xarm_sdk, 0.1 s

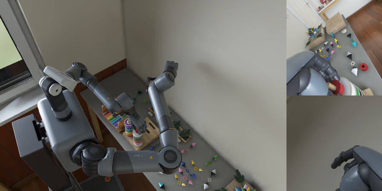R 629 78 518, 33 29 -90, 65 62 44, 48, tips 17 2 124, 27 90 125, 6 44 75, -13 40 66. L 393 20 198, 1 1 -100, -38 92 0, 24, tips 16 -26 123, 25 -66 125, 6 -67 124, -14 -60 121. Camera 68 -662 1479, 30 55 -78, 88 -48 -1
right.set_servo_cartesian([629.1, 78.2, 517.8, 153.7, 0.9, 133.5])
right.set_gripper_position(425)
right.move_thumb(16.5, 2.4, 123.6)
right.move_index(27.5, 89.8, 125.3)
right.move_middle(5.6, 44.0, 74.7)
right.move_ring(-13.1, 40.5, 66.4)
left.set_servo_cartesian([392.6, 20.4, 198.2, 179.8, 0.8, -157.4])
left.set_gripper_position(210)
left.move_thumb(15.9, -26.0, 123.1)
left.move_index(25.2, -65.6, 125.0)
left.move_middle(5.6, -66.9, 124.1)
left.move_ring(-13.7, -59.8, 121.4)

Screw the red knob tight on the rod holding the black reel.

right.set_servo_cartesian([630.1, 77.7, 517.5, 153.7, 0.8, 133.4])
right.set_gripper_position(424)
right.move_thumb(16.6, 2.5, 123.6)
right.move_index(27.7, 90.5, 125.2)
right.move_middle(5.6, 44.0, 74.8)
right.move_ring(-13.3, 40.4, 66.5)
left.set_servo_cartesian([393.1, 22.1, 194.2, 179.8, 0.2, -182.6])
left.set_gripper_position(80)
left.move_thumb(19.1, -50.5, 115.9)
left.move_index(24.3, -49.2, 120.0)
left.move_middle(5.6, -59.4, 121.6)
left.move_ring(-13.7, -60.2, 121.4)
